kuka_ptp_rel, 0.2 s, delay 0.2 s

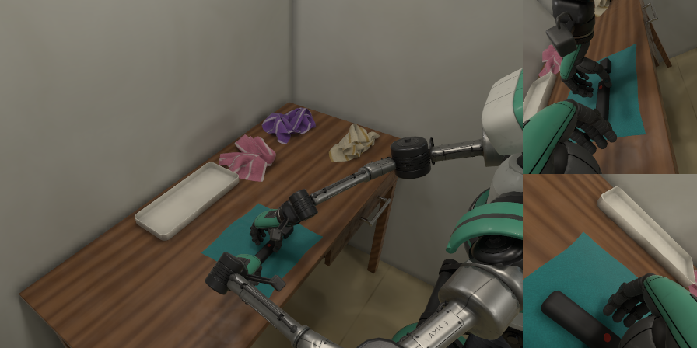R joints 79 -12 -84 52 33 -72 70, 590 165 818, 0 -1 -100, 100 1 0, 42, tips 15 18 124, 21 75 125, 4 75 126, -12 76 122, -28 78 110. L joints 64 70 -57 85 112 -70 -66, 513 348 876, 1 -1 -100, -34 94 -1, 40, tips 15 -19 124, 21 -74 125, 4 -74 125, -12 -75 122, -27 -77 109. Torso joints 222. Base. Camera 132 814 1708, 46 -64 -62, -83 -56 -4

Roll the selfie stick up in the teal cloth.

R: PTP_REL {A1 0.41, A2 3.89, A3 0.16, A4 5.87, A5 1.03, A6 0.53, A7 -2.61}
L: PTP_REL {A1 -0.03, A2 -0.72, A3 -0.14, A4 0.19, A5 -0.41, A6 0.05, A7 0.10}
L: GRIP(39.9)
